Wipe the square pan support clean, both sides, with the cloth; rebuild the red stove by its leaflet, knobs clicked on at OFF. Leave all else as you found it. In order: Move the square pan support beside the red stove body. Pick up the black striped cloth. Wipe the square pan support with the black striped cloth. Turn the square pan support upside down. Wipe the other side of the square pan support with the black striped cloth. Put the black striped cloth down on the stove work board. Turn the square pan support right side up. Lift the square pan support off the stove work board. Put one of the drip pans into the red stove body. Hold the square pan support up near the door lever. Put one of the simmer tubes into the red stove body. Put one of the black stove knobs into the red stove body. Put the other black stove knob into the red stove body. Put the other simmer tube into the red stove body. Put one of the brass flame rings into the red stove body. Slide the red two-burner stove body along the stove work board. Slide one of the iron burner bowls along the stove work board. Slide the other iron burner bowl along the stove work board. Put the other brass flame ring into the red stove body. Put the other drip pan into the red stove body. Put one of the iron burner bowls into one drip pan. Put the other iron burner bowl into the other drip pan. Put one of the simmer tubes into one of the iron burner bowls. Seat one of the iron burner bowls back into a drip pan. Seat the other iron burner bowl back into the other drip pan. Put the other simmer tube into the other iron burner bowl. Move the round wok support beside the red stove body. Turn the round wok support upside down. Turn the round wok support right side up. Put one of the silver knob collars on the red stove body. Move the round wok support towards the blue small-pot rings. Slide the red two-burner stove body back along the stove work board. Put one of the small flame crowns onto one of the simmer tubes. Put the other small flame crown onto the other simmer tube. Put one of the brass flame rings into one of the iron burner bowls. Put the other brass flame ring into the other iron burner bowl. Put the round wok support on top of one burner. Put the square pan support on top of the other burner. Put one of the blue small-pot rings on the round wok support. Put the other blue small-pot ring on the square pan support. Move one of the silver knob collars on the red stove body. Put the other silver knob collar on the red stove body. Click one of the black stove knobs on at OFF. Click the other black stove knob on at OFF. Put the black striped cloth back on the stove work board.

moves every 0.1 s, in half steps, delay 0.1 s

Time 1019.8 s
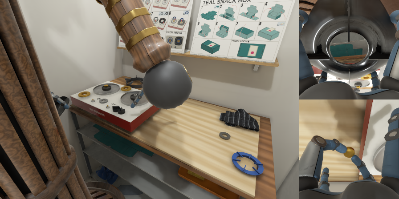C528 R505605431500600499481501598026t500478662i631500670m500523662r379500675e508535325 L359606413512598513401512495195t500626667i627500667m500373667r373500667e321526305

R431490580e474542585 Lt494458511
R429496581e468540586 Lt494458511
R429498581e457540587 Lt494458511
R431500580e446538584 Lt494458511
R435502578e437532579 Lt494458511
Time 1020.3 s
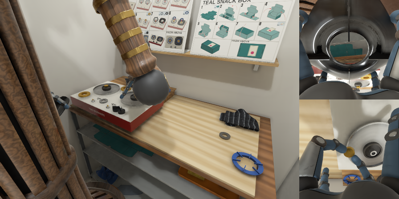C528 R487604453500600499481501598025t500478662i631500670m500523662r379500675e499546349 L359607413512598513401512495195t500626667i627500667m500373667r373500667e321526305

R443504565e442524566 Lt494458511
R454506550 Lt494458511
R471506531 Lt494458511
R486504516 Lt494458511
R496502505 Lt494458511
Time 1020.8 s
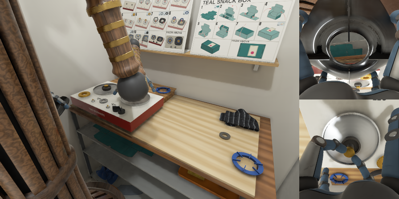C528 R475605467500600499481501598025t500478662i631500670m500523662r379500675e484553366 L359607413512598513401512495195t500626667i627500667m500373667r373500667e321526305

Lt494458511
Lt494458511
Lt494458511
Lt494458511
Lt494458511
Lt494458511
R501498497 Lt494458511
Lt494458511
